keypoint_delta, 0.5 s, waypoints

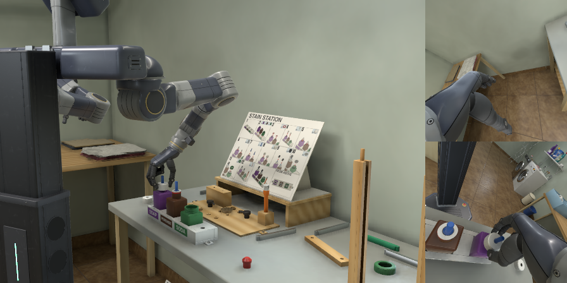R -183 438 1642, 1 100 0, -96 1 -29, 33, tips 14 21 124, 24 70 125, 6 69 125, -10 40 60, -21 40 54. L -578 236 1944, 0 100 0, -45 0 -89, 96, tips 15 12 123, 21 -106 124, 4 -106 125, -13 -107 122, -28 -104 102. Base. Camera 564, 0 17 99, 100 0 0

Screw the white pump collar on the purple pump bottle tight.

R501501500479500464518499536t504525493i498488497m500488497r500501497l500501497 L500500500501499500501499500 B500500500
